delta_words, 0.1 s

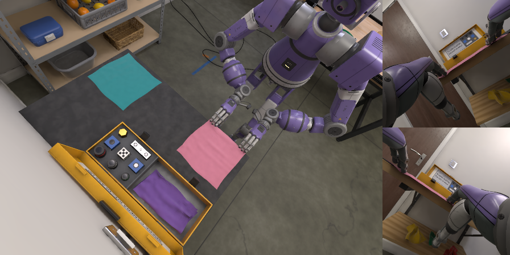R 336 893 457, -48 70 -53, -46 -71 -52, 96, tips 15 -12 123, 21 104 125, 4 106 125, -13 107 122. L 462 892 344, -48 70 -53, 46 72 52, 96, tips 15 12 123, 21 -99 126, 4 -106 126, -13 -107 122. Base. Camera 1663, 19 89 41, 98 -21 0

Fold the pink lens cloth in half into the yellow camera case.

R down 3 tipaway 1t500500500i500503498m500494501r500500500 L down 4 near 1 tipaway 1 tipright 1 close 11t500500500i499507501m501503500r500501500
